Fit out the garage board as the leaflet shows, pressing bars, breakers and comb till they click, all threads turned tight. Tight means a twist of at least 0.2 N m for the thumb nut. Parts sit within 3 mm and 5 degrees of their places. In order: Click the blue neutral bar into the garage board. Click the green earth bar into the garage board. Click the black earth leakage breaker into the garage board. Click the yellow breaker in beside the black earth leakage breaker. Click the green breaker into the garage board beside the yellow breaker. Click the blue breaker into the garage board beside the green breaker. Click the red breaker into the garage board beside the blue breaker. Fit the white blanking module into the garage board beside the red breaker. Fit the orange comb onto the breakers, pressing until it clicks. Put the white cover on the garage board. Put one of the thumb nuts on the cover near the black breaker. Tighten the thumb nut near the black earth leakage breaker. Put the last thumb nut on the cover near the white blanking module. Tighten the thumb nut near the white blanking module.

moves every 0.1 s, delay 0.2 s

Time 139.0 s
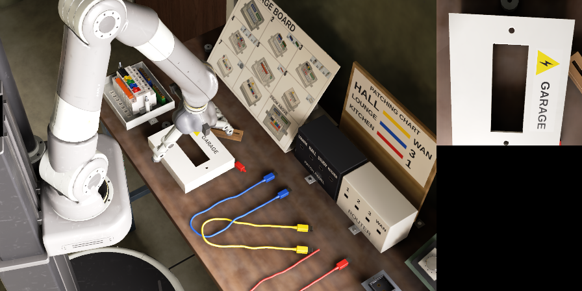C552 R482861537491599514583500555152t500392666i530606668m500606668r470605669e442711496

R499523501500501500500t500512508i500488508m500487508r500489507
R500533501t500512508r500489507
R500524500t500512507i500489507m500490507r500491507
R500509499t500513504i500488504m500490504r500491505
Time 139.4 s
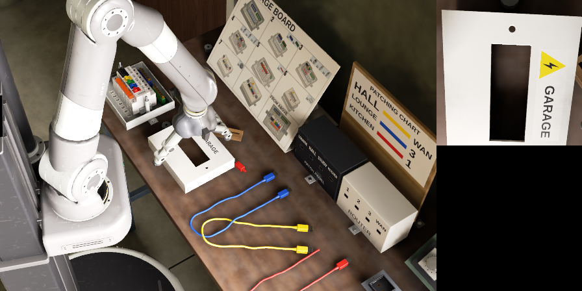C552 R482865537491599514584500555152t500396669i530601671m500601671r470601671e445713499

R499502499t500505501i500495502m500490502r500489503
Rt500496498i500499500m500499500r500500499
Rt500501501i500500501m500500501r500497502
R500500500t500511505i500496502m500498502r500497502
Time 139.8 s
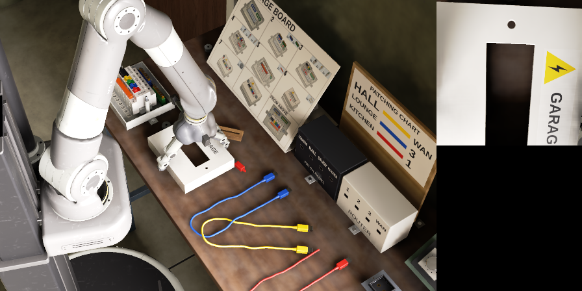C552 R482872537491599514584500554152t500406674i530589678m500589677r470591677e450716503

Rt500520508i500492503m500492504r500490505
Rm500491503
Rt500521508i500489503m500487503r500486504
Ri500489503r500485504
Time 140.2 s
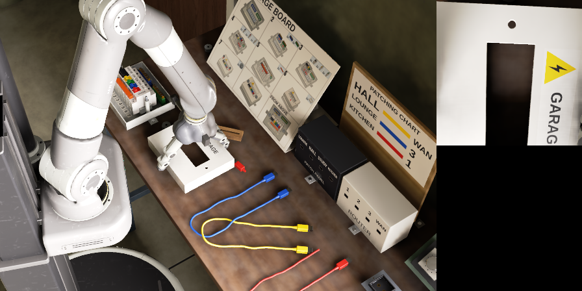C552 R482871537491599514584500554152t500406675i530589678m500590678r470593677e450716503

Rr500486504
Rm500490503r500489504
R500499500
R500493500
R499482501
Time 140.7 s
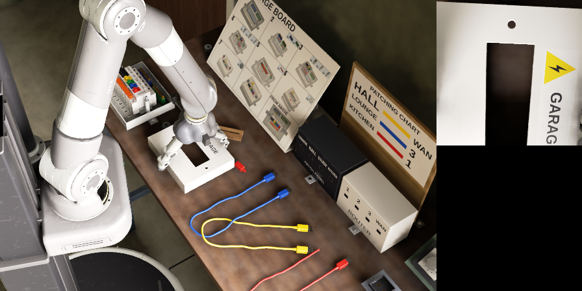C552 R482871537491599514584500554152t500406675i530588678m500588678r470589677e450716503

R498468503
R496457509
R490452523
R482453537r500491503
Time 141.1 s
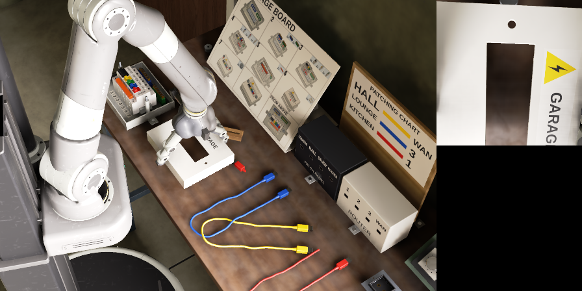C552 R482864538491599515584500554152t500406675i530588678m500588678r470590677e444713498

R474461547
R468471553
R464485552
R463495549501501501500
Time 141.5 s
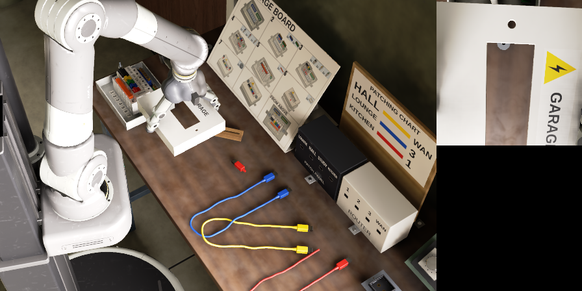C552 R476846550491599515584499554152t500406675i530588678m500588678r470590677e432708489

R462499546
R461502543501500500500
R460511540
R464521535
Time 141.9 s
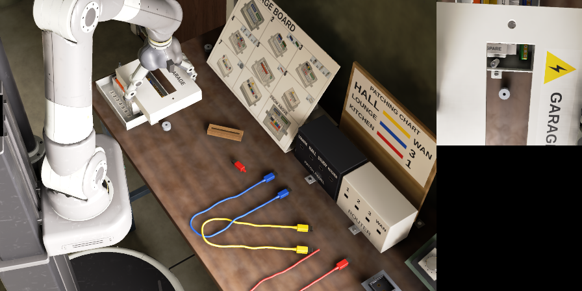C552 R458840575491599514585500553152t500406675i530588678m500588678r470589677e430710496

R472532526e497512535
R481536517
R491530508t500513504i500492501m500491502r500490502
R499518502t500507502
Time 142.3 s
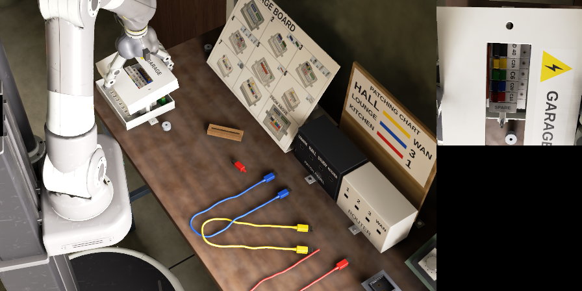C552 R442849591491599514584500554145t500415679i530583680m500583679r470585679e429714510

R500508498t500506501i500496500r500493501
Ri500497501m500495501
Rt500507501i500496501r500493502
Rm500494501
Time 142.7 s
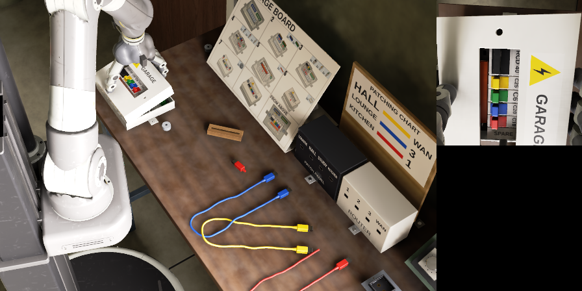C552 R440856593490598515584500554132t500424682i530577680m500579680r470580679e430717517

R500506498t500505500i500497500m500495500r500494501
R500500499500501500500t500492497i500507497m500506498r500504498
R500495500t500475489i500522490m500521491r500519491
R500494500t500467485i500529487m500528487r500527488
R501495499501500499500t500471485i500525488r500523489
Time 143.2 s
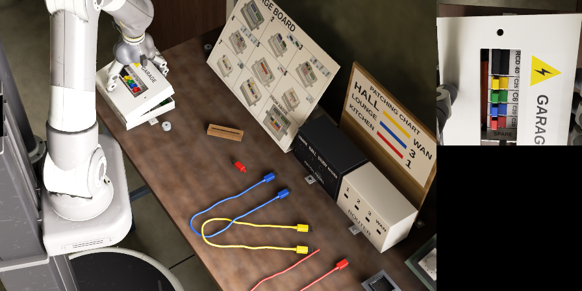C552 R440856593490598515584501554132t500424681i530578680m500579679r470581679e430717516

R500499498501500497500t500482489i500514493m500513493
R499501497501500495500t500491494
R497502496501500494500
R497502496502500493500t500498499
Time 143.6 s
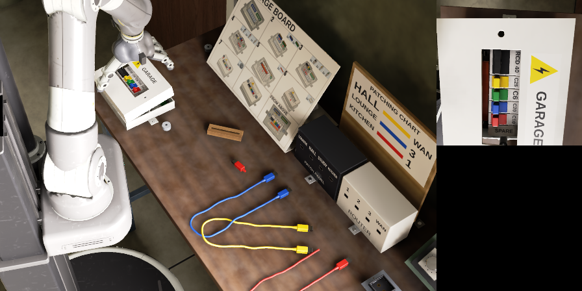C552 R440854593491598515584500554152t500395668i530606668m500605668r470606668e429716515

R497502497502500493500
R496502497501500494500
hold
hold
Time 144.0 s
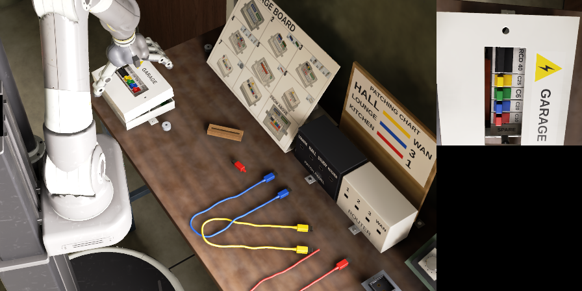C552 R439855592500598518584490553152t500389664i530608666m500608667r470608666e424715513

hold
hold
hold
hold
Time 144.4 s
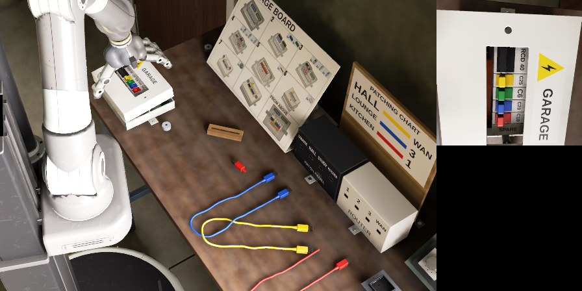C552 R438855592504598518584487553152t500389664i530608666m500608667r470608666e422715513

R499505497501500496500t500508506i500491506m500492506r500492506
R498510496502499492500t500512509i500487509m500488509r500488509
R496510496502499493500t500512508m500488508r500488508
R498507497502500495500t500513508i500488507m500487507r500487507
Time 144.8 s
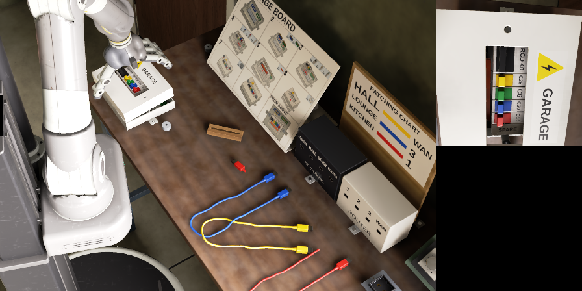C552 R438856591506598519583485553152t500390665i530607667m500607667r470607667e421715513

R500503499501500497500t500514506i500488505m500487505r500487505
Rt500511504i500489503m500489503r500489503
Rt500504501i500502499m500503499r500503499
Rt500502501i500501500m500502500r500502500
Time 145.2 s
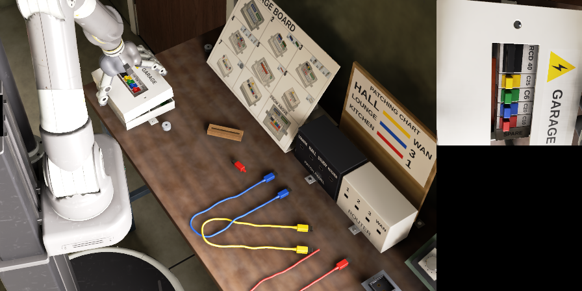C552 R438859590514597521581477553152t500402673i530594676m500594676r470594676e416715514

Rt500508504i500498501m500499501r500499501
Rt500509504i500494502m500494502r500495502
Rt500514506i500489505m500489505r500489505
Rt500515506i500488504m500489504r500489505
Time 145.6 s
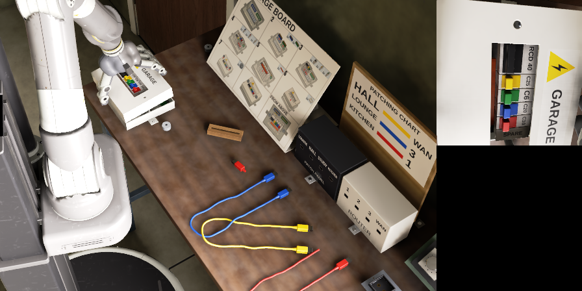C552 R437859590514597521581477554152t500407675i530592677m500593676r470593676e416716514

Rt500515505i500487504m500488504r500488504
Ri500488503
hold
hold
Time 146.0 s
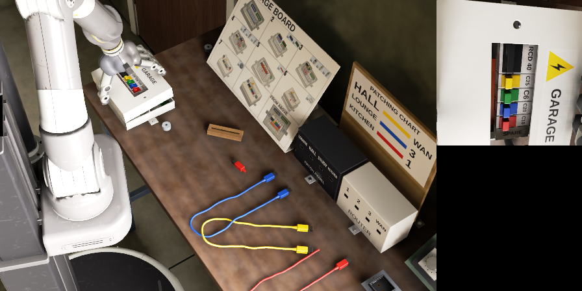C552 R437859590514597521581476553152t500409676i530590677m500591677r470591677e416715514

R501501501499501502500
R502500502498501504500
R504500503497501504500
R503500504497501504500
R502500503
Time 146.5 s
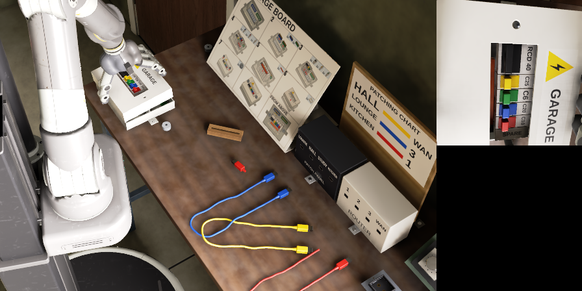C552 R438859590512597520582478553152t500409675i530590677m500590677r470591677e418716514

R502500502499500502500
hold
Rt500514504i500496501m500495501r500493502
hold
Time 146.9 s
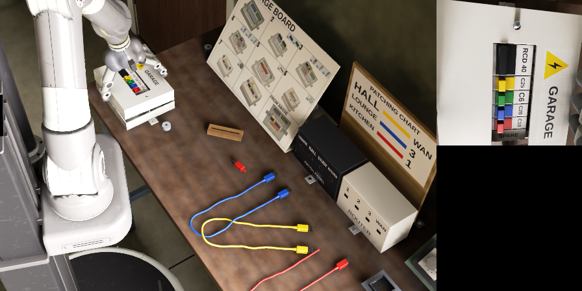C552 R438859591507598516583485553148t500412677i530582679m500584680r470586679e421716516

Ri500498500m500498500
R503500502
R501502501501500499500t500508503i500502500m500502500r500498501
R500504500502500498500t500501501i500508499m500507499r500503500
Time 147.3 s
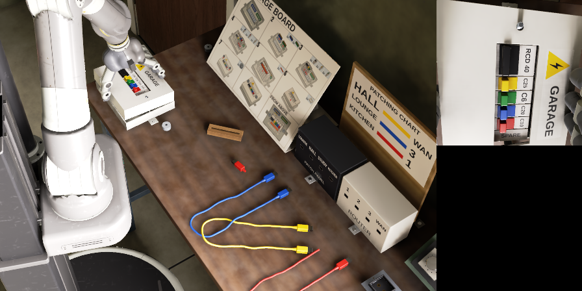C552 R438859591507598516583485553142t500414677i530578680m500579681r470583679e421716516

R500505500503500497500t500495499i500511498m500510498r500506499
R501505500503500497500t500494498m500508498r500507498
R500505500503500497500t500495498r500505498
R499504499502500498500t500497498i500502499
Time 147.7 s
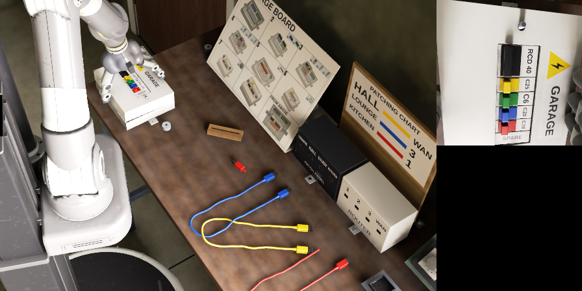C552 R438860591510598519583481553148t500413677i530584680m500584680r470586679e419716516

R500502499501500499500t500498499r500502499
R500501500t500499500
Rt500500501r500499500
Rt500501501
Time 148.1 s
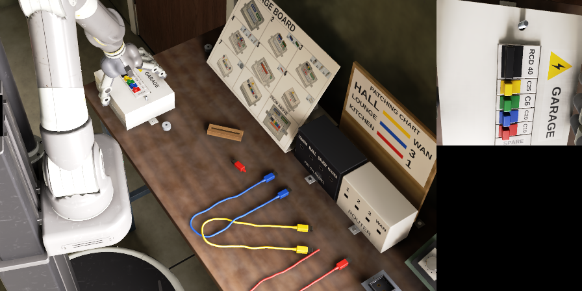C552 R438862591513597522582477552152t500408675i530589678m500589679r470591678e417717517

R500499500t500499500i500503499m500503499r500501500
R500496500
R500491499
R500482499497501504500i500501500
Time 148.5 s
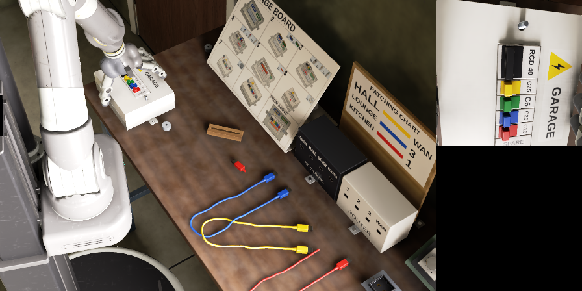C552 R438862591513597522582477552152t500408676i530589678m500589678r470591677e416717517

R501474500494501508500
R504470503492500512500r500499500
R505471503491500514500
R503482503494500509500
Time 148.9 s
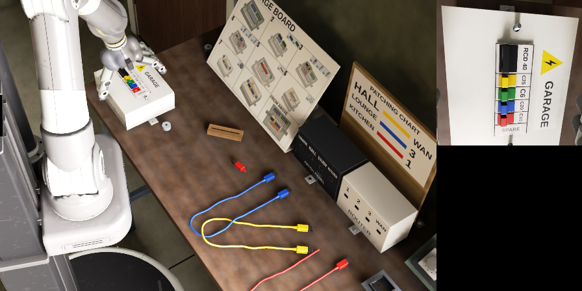C552 R438854591508598518584484552152t500406675i530592677m500591678r470592677e420714512

R500494501
hold
hold
Rr500501500
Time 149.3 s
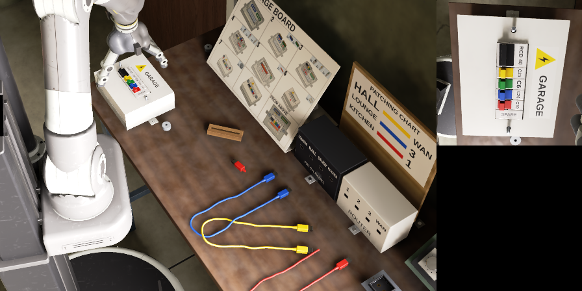C552 R439846592495599509585499553152t500406675i530592677m500591678r470591677e425714511

Ri500505498r500506498
Ri500515492r500517492
Rt500501500i500522488m500499500r500518490
Ri500522487r500522487
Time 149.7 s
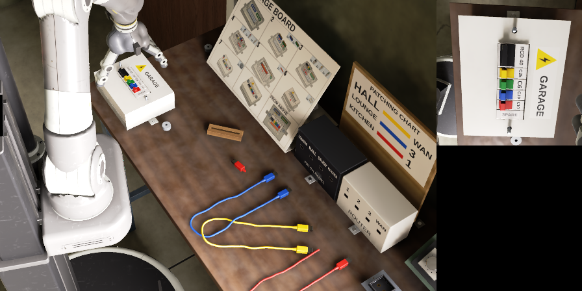C552 R438846592495599509585499553152t500406675i530594677m500591678r470594676e425714511

Ri500520486r500519487
Ri500513490r500515489
hold
hold
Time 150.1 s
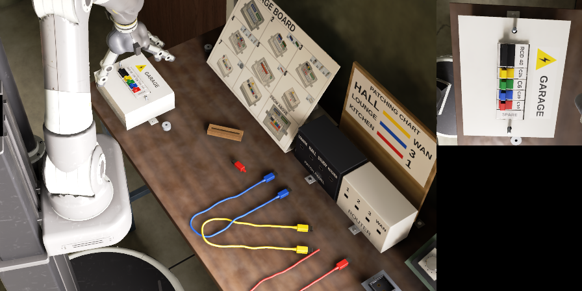C552 R439846592495599509585499553152t500407675i530619662m500590678r470620662e425714511

R503500499500503500500t500505500m500495500
R508500498500508500500t500513500m500487500
R514500495500514500500t500513500
R520500493500520500500t500511500m500488500
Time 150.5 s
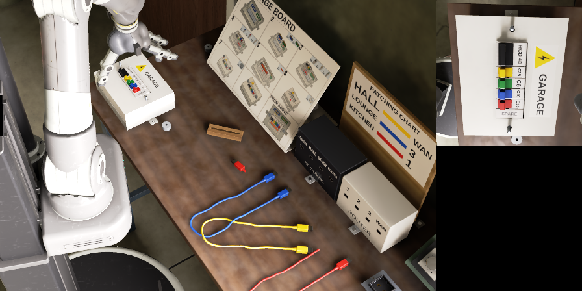C552 R440846591496599509587499550152t500410676i530625657m500587678r470624658e425714511

R525499491499525500500t500508500m500488500
R528500489499528499500t500507500m500488500
R529500488499529499500t500506500m500488500
R530500487499529499500t500507500m500488500
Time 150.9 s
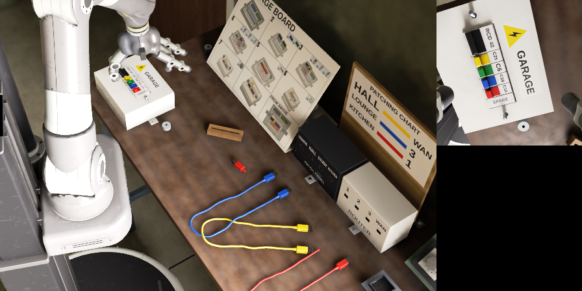C552 R449846588499600509598500518125t500423676i530625657m500571678r470624658e426714510

R531500486499529499500t500507500m500488500
R531500485499529500500t500508500m500488500
R531500483499529500500t500509499m500488500
R531500482499528500500t500509500m500488500
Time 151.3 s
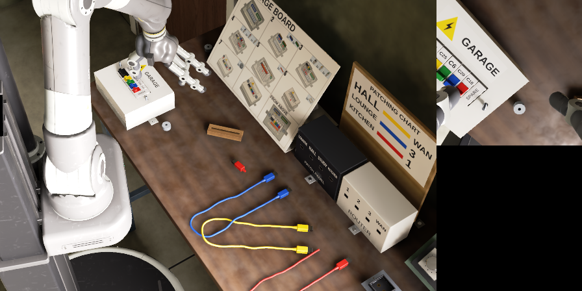C552 R463846582503600507596499473103t500430676i530625657m500557678r470624658e426714509

R530500481498528500500t500510500m500488500
R530500480498529500500t500510500m500488500e500502504
R530500479499529500500t500510500m500488500e500502504
R529499477499529500500t500510500m500495500
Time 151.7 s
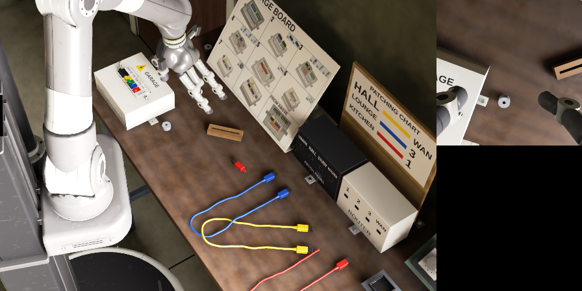C552 R477846574505600504575499433080t500440676i530625657m500543678r470624658e428714510

R529499476499529500500t500510500m500495500
R528500475499528500500t500512500m500496500
R527500474499528501500t500512500
R526500473499529501500t500512500
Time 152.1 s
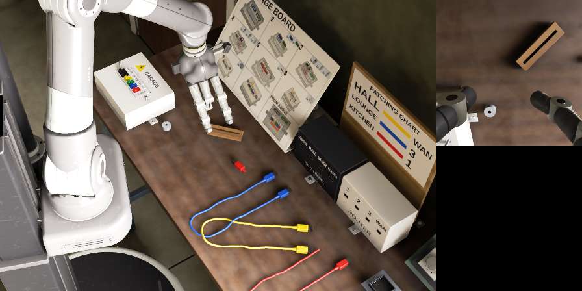C552 R490846563505600500537498407061t500451676i530625657m500535678r470624658e429715511

R525500472499529501500t500501500m500498500
R523500472499528501500t500503499i500498502m500493499r500499501
R522500471499528501500t500505500i500500499m500499500r500501499
R520501470499529501500t500505499i500499500m500497499r500500499
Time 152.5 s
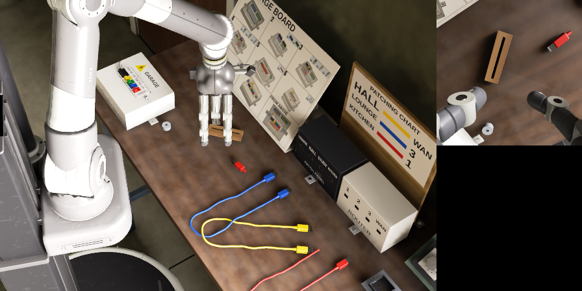C552 R501846551502600497493498400048t500460676i530625657m500531678r470624658e433716513

R519506470500529500500t500503500i500501499m500503500r500501499
R518513471500529501500t500503500r500502498
R516522473500526501500i500503497r500503497
R513530476500523501500i500504496r500504496
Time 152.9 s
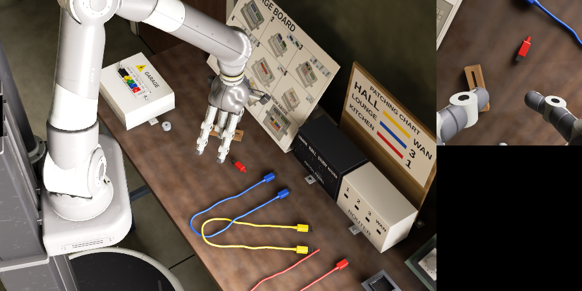C552 R510848538499600497450497414042t500464676i530621661m500529677r470621660e436717515

R508533482500517500500
R505531489500510500500i500503497
R502522495500505500500
R501512499r500503497
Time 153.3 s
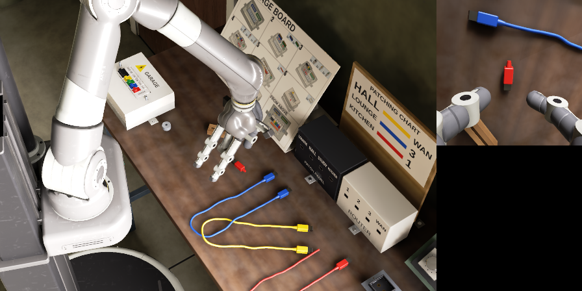C552 R515861528497600497425496433041t500466676i530621660m500531678r470621660e445723522

R499505500i500503497r500505496
hold
R500500500i500503497r500504496
Ri500503497r500501499
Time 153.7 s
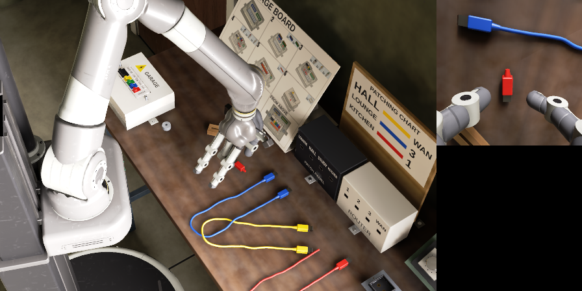C552 R515866528497600498424496436041t500466676i530619662m500531678r470621660e449727526

R500501500t500504500i500506494m500497500
R501510500500499499500t500512500m500489500
R501518501500497499500
R501516501t500512500m500489500
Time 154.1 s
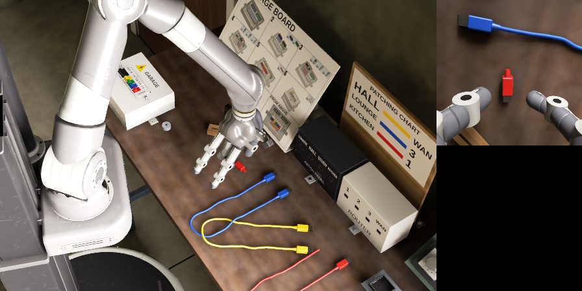C552 R515867528497600498424496435039t500467676i530618663m500530678r470625656e449727526

R500510500t500502500m500499500
R499505500500500500500t500504499i500504496m500495499r500497503
R500502500t500503500i500506495m500498500r500499500
Rt500504500m500496500
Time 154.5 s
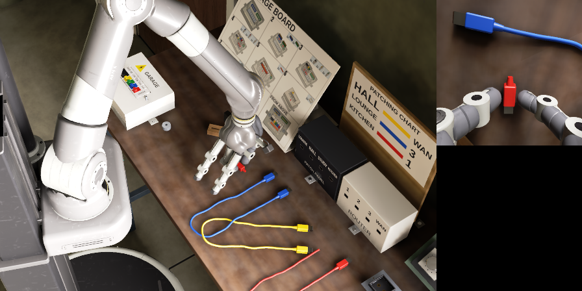C552 R516873528498600497425496434018t500478676i530619662m500520678r470625657e452730528

Rm500497501r500501499
Rt500501500m500500501r500503497
Rt500503499i500499500m500496498r500503497
Rt500505498i500495504m500491496r500498501
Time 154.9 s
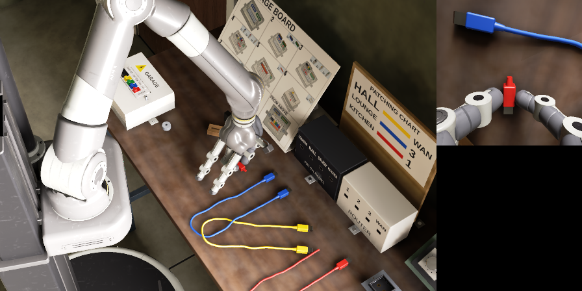C552 R516873528498600497425497434013t500481676i530624658m500517678r470620661e452730528

Rt500507497i500492507m500489495r500494505
R499501499i500492506m500491497r500493505
R499500499500495500500t500507498i500492506m500491497r500495504
R498499499500490500500i500492506r500496503
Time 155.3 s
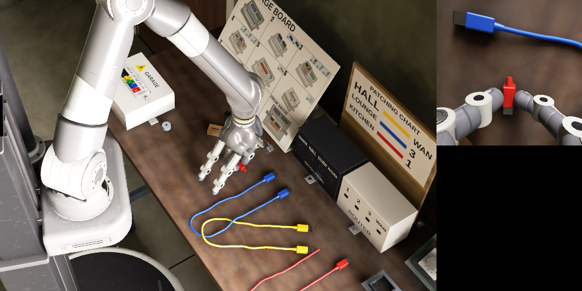C552 R516873528498600497425497434010t500481675i530619662m500515677r470615665e452730528

R497499498499486500500i500492505r500499501
R496499498499483500500i500492505r500499500
R496499499500481500500i500492505r500499501
R497500498500481500500i500492505
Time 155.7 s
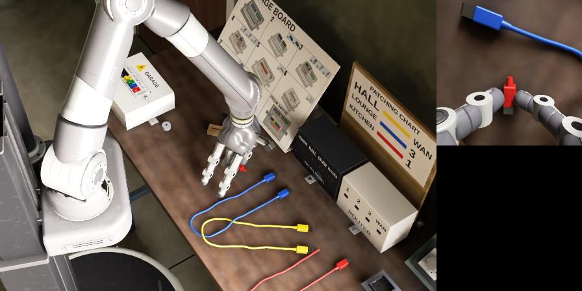C552 R515873527498600496438496422010t500482675i530609669m500515677r470609670e452729527

R497500499500482501500i500492504r500496502
R497501499500484500500i500496502r500497502
R497501499500487500500i500498501
R498501498500490500500i500497501r500497502
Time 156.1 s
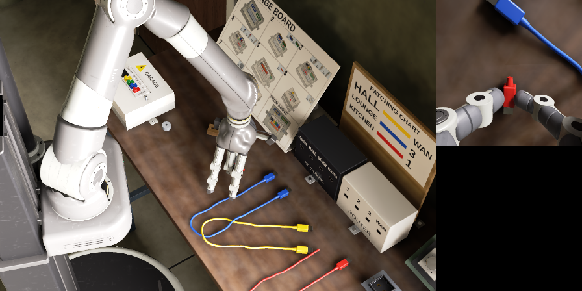C552 R513873527499600496460496409010t500482675i530601674m500515677r470608670e453727523

R499501499500495500500i500497501r500499500
hold
Ri500498501r500500499
Rr500497502
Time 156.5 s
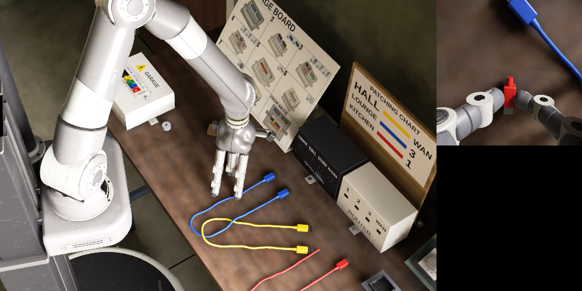C552 R513873527500600496474496403010t500482675i530597676m500515677r470604673e453726522

Rt500505498m500493497
Rt500502499i500501500m500498499r500499500
Rt500499500m500501500r500502499
Rt500498500m500502500
Rt500496500m500503500r500502499
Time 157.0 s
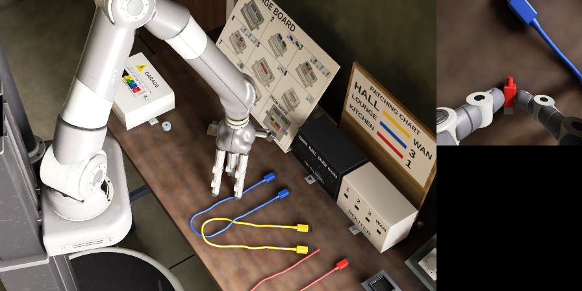C552 R513873527500600496474496403011t500482675i530595676m500516677r470601674e453726522

Rt500495500m500504500
Rt500486501i500513492m500511500r500510493
Rt500484501i500520487r500513491
Rt500484501i500520487r500514490
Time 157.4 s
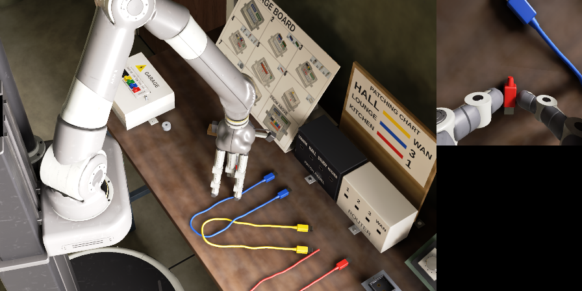C552 R512874526500600496474496404015t500481675i530596676m500519677r470604672e453726522

Rt500487501i500515489r500512490
Rt500490501i500510493r500509493
Ri500507494r500506495
R500500500t500495501i500505496r500503497
